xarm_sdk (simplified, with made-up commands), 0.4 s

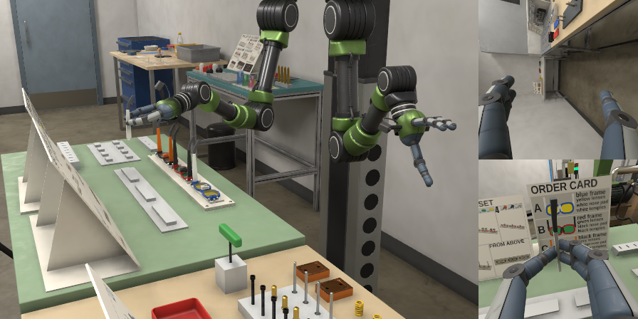R 704 38 1086, 96 -9 -24, -10 -100 0, 0, tips 0 -9 144, 12 7 146, -12 7 146. L 163 691 1086, 16 94 -31, -5 -31 -95, 126, tips 0 75 145, 12 -74 147, -12 -74 147. Base. Camera 1015 1537 1429, -38 -87 -30, -91 41 -2
right.set_servo_cartesian([704.1, 38.2, 1086.4, -179.5, -75.8, -6.2])
right.set_gripper_position(0)
right.move_thumb(0.0, -8.9, 143.7)
right.move_index(11.5, 6.5, 145.8)
right.move_middle(-11.5, 7.2, 145.7)
left.set_servo_cartesian([162.7, 690.6, 1086.4, -108.1, 0.0, -10.0])
left.set_gripper_position(850)
left.move_thumb(0.0, 75.2, 145.4)
left.move_index(11.5, -74.0, 146.6)
left.move_middle(-11.5, -74.0, 146.6)
base.move(0.0, 0.0, 0.0)

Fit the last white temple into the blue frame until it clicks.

right.set_servo_cartesian([652.1, 138.9, 1070.9, -180.0, -75.7, -6.2])
right.move_thumb(0.0, 15.3, 130.5)
right.move_index(11.5, -17.3, 131.9)
right.move_middle(-11.5, -15.7, 132.7)
left.set_servo_cartesian([162.7, 690.6, 1086.4, -108.0, 0.0, -10.0])
left.move_index(11.5, -74.1, 146.5)
left.move_middle(-11.5, -74.1, 146.5)
base.move(0.0, 0.2, 0.0)
